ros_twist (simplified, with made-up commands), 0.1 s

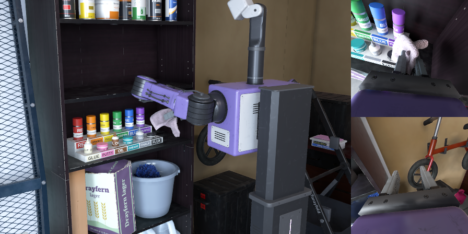R 462 -209 953, 99 -17 0, -17 -99 0, 55. L 578 71 999, 85 30 -44, 33 -94 0, 21. Base. Camera -1060 1059 1422, 83 -52 -22, -53 -85 0

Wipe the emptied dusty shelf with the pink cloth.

right_twist: {linear: {x: 0.000, y: 0.000, z: 0.000}, angular: {x: 0.00, y: 0.00, z: 0.00}}
right_gripper: {position: 0.055}
left_twist: {linear: {x: 0.180, y: -0.077, z: -0.110}, angular: {x: -0.03, y: 0.10, z: -0.09}}
left_gripper: {position: 0.013}
cmd_vel: {linear: {x: 0.000, y: 0.000}, angular: {z: 0.00}}
